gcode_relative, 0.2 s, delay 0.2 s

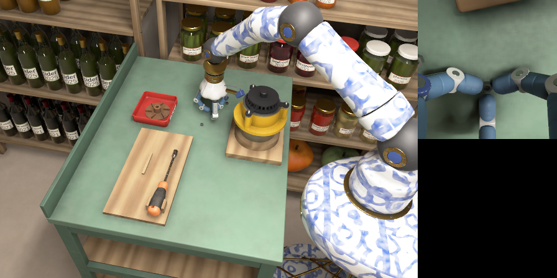R 520 -330 -1, 1 0 -100, 66 76 1, 13, tips 0 -14 132, 13 7 132, -13 7 132. Base. Camera 386 595 879, 10 -67 -73, -98 -18 3

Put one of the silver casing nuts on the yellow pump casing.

G91 G1 X0.0 Y0.0 Z0.0 A0.0 B0.0 C0.0 S3.7
M100 (thumb) 0.0 -1.8 -0.1
M100 (index) 1.4 0.7 1.0
M100 (middle) 2.6 -1.4 -0.1
